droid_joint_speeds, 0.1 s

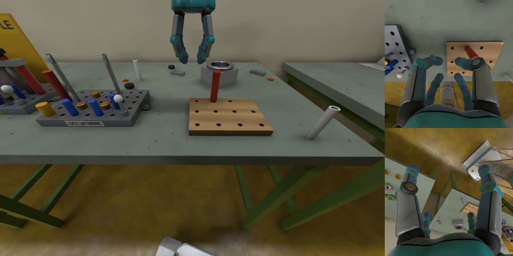R joints 95 104 -57 110 120 -115 -54, 313 -440 1195, 0 -1 -100, 0 100 -1, 126, tips 0 -73 123, 72 0 123, 0 72 123, -72 0 123. L joints 80 40 -64 93 -93 96 40, 477 129 959, 0 0 -100, 88 -47 0, 36, tips 0 24 123, 25 0 123, 0 -25 123, -25 0 123. Torso joints 430. Base. Camera 157 26 1030, 71 23 -66, 31 -95 0

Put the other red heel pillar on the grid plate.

[0.00, 0.00, 0.00, 0.00, 0.00, 0.00, 0.00, 0.00, 0.000, 0.000, 0.000, 0.000, 0.000, 0.000, 0.000, 0.000, 0.000, 0.000, 0.000, 0.000, 0.14, -0.62, -0.14, -0.71, -0.13, -0.11, -0.08, 0.72, 0.000, 0.000, 0.000, 0.000, 0.000, 0.000, 0.000, 0.000, 0.000, 0.000, 0.000, 0.000, 0.000, 0.000, 0.000, 0.00]
